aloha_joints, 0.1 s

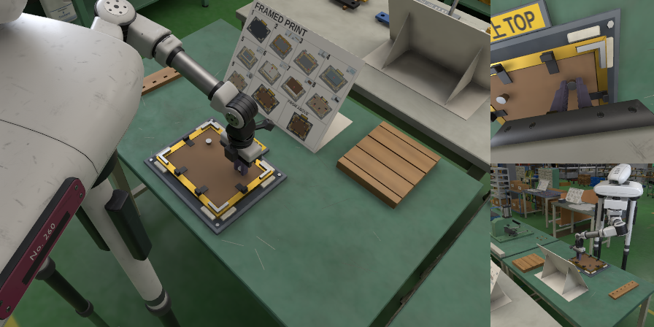R joints -19 98 109 128 95 70 -79, 512 -246 42, -1 0 -100, -50 -86 1, 17. Torso joints 673. Base. Camera -121 -432 931, 58 16 -80, 28 -96 1
[-0.333, 1.711, 1.906, 2.240, 1.663, 1.214, -1.372, 0.15, 0.673, 0.000, 0.000, 0.000]

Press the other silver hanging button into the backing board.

[-0.336, 1.717, 1.896, 2.244, 1.653, 1.218, -1.371, 0.00, 0.673, 0.000, 0.000, 0.000]
